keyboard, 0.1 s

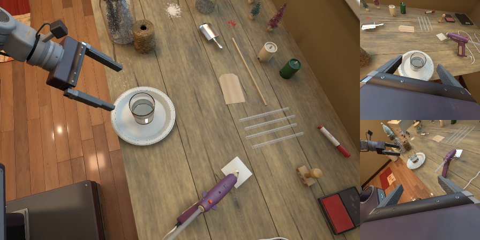R -45 458 -143, -1 61 79, 95 26 -18, 110. L -133 527 299, 73 68 -5, -6 0 -100, 110. Camera 1477, 8 93 37, 100 -9 0

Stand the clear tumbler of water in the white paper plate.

esc
